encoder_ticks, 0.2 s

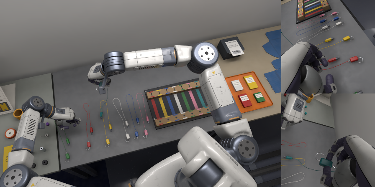R joints 104 10 -91 85 84 -68 29, 558 100 1107, 1 -15 -99, 68 73 -10, 4, tips 18 34 106, 21 60 108, 7 45 62, -10 43 56, -22 42 51. L joints 77 53 -90 70 124 -87 -76, 507 314 905, -30 6 -95, 8 100 4, 9, tips 17 -30 106, 18 -65 108, 6 -43 74, -10 -40 66, -21 -39 60. Torso joints 706. Base. Camera 62 144 1936, 41 -19 -89, -42 -91 0
3237,2158,1015,3015,3002,1274,2383,4,18,34,106,21,60,108,7,45,62,-10,43,56,-22,42,51,2927,2649,1026,2849,3459,1062,1188,9,17,-30,106,18,-65,108,6,-43,74,-10,-40,66,-21,-39,60,706,0,0,2048

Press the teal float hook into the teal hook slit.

3223,2189,973,3066,2968,1255,2407,1,20,45,101,21,48,100,7,44,63,-10,43,56,-21,42,51,2927,2649,1026,2849,3459,1062,1188,10,17,-29,106,17,-65,108,6,-44,74,-10,-40,66,-21,-40,59,706,0,0,2048
